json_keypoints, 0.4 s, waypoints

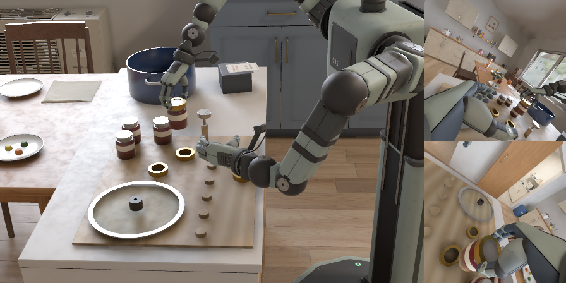R 534 -249 987, 1 1 -100, 86 50 1, 50, tips 12 7 105, 21 69 105, 6 70 105, -8 36 46. L 499 94 1035, -27 -95 -14, -96 27 0, 71, tips 12 2 104, 17 -81 105, 4 -81 105, -11 -81 102. Base. Camera 847 1395 1792, -21 -84 -49, -96 27 -5
{"right": {"points": [533.1, -249.4, 1106.8, 504.2, -266.3, 986.5, 564.3, -231.2, 987.2], "thumb": [12.2, 7.4, 104.6], "index": [20.6, 69.0, 105.5], "middle": [5.8, 70.3, 105.2], "ring": [-8.4, 36.0, 46.4]}, "left": {"points": [531.9, 207.8, 1051.6, 455.9, 105.9, 1034.5, 543.0, 81.2, 1034.7], "thumb": [12.5, 2.2, 104.2], "index": [17.4, -80.9, 105.5], "middle": [3.7, -80.9, 105.4], "ring": [-10.6, -81.2, 102.5]}, "base": [0.0, 0.0, 0.000]}

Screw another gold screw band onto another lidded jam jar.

{"right": {"points": [498.0, -242.0, 1139.8, 493.0, -268.4, 1019.6, 501.2, -214.0, 1019.9], "thumb": [15.2, 47.1, 93.6], "index": [18.3, 48.7, 101.6], "middle": [5.2, 49.4, 99.2], "ring": [-8.4, 35.6, 46.8]}, "left": {"points": [559.1, 75.7, 1031.7, 472.5, -17.4, 1014.6, 556.6, -51.4, 1014.8], "thumb": [12.5, 2.7, 104.2], "index": [17.2, -81.7, 105.6], "middle": [3.7, -80.8, 105.4], "ring": [-10.6, -81.6, 102.5]}}
